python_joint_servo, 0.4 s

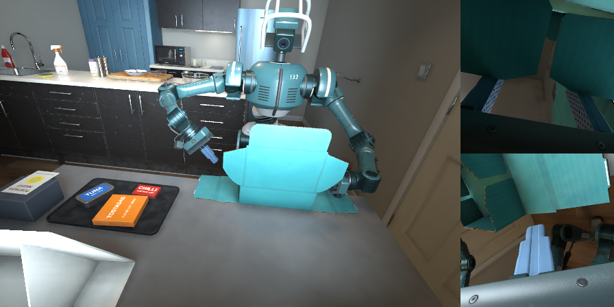R joints 53 71 -61 103 116 -63 27, 436 -243 76, 8 69 -72, -11 -71 -69, 0. L joints 37 34 -42 73 138 -68 87, 509 91 83, 2 -100 -2, 100 2 1, 73. Torso joints 338. Base. Camera 1151 -128 477, -89 -7 -46, -10 99 5
right.servo_j([0.918, 1.237, -1.063, 1.798, 2.029, -1.093, 0.470])
right.gripper.move(0.000)
left.servo_j([0.653, 0.599, -0.731, 1.269, 2.406, -1.187, 1.513])
left.gripper.move(0.073)
torso.move(0.338)
base.move(0.000, 0.000, 0.000)

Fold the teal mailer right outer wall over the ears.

right.servo_j([0.920, 1.232, -1.064, 1.793, 2.028, -1.096, 0.471])
left.servo_j([0.710, 0.556, -0.732, 1.113, 2.396, -1.266, 1.475])
left.gripper.move(0.074)
base.move(-0.021, -0.012, -0.002)
